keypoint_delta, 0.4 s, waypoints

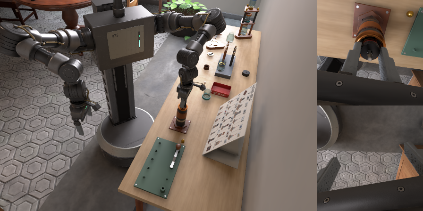R -317 802 682, 0 100 0, -9 0 -100, 110. L 165 856 882, 0 100 0, -42 0 -91, 30. Base. Camera 1764, 2 70 71, 100 -3 0

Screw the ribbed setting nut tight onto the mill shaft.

R500500500 L499500500480500540523500459
